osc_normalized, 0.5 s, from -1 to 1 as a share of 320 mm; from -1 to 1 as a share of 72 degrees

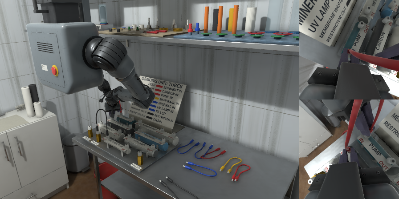R 401 257 958, 30 53 -79, 87 -49 0, 12. L 495 284 951, 16 -57 -80, -96 -27 0, 12. Base. Camera -513 -955 1615, 69 64 -35, 67 -74 -3

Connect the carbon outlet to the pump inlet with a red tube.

[0.000, 0.001, -0.014, 0.000, 0.000, 0.000, 0.99, -0.013, 0.000, -0.027, 0.003, 0.008, 0.001, 1.00, 0.000, 0.000, 0.000]
